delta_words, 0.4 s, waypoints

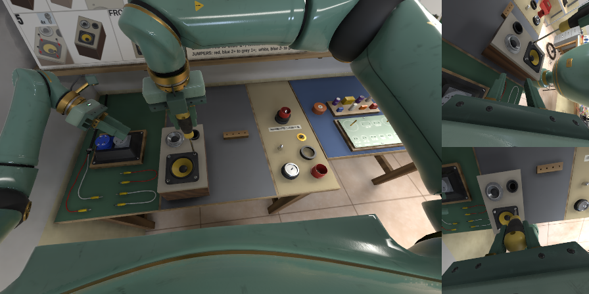R -88 318 259, 1 100 0, 98 -1 21, 31. L -299 411 294, 72 67 -19, 27 -52 -81, 40. Base. Head -5 59. Camera 596, 0 86 51, 100 0 0

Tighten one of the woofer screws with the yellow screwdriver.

R left 3 near 2 ccw 56 close 31 L right 0 tipaway 0 B500500500
